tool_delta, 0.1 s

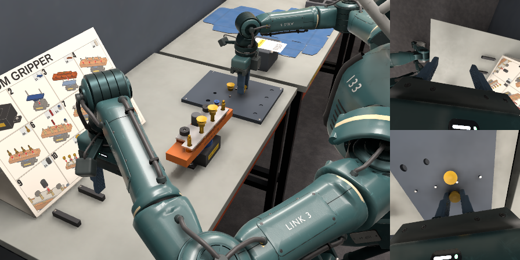R 152 678 1131, 0 100 0, 46 0 89, 24. L -134 527 517, -2 100 -1, -88 -1 48, 76. Base. Camera 699, 0 60 80, 100 0 0

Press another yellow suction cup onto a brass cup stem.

R500484477500500500476 L500500500 B500500500
